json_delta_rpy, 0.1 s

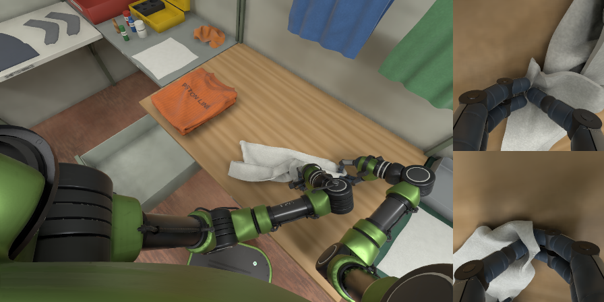R 524 -343 815, 14 33 -93, -60 -72 -34, 0, tips 0 -8 142, 12 7 143, -12 9 145. L 448 -191 821, 25 2 -97, 82 53 22, 0, tips 0 7 142, 12 -7 144, -12 -8 145. Base. Head 15 60. Camera 96 15 1557, 48 13 -87, 26 -97 0

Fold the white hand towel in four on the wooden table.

{"left": {"position": {"x": -2.3, "y": -1.4, "z": 3.1}, "rotation": {"roll": -1.3, "pitch": 0.6, "yaw": 0.4}}}
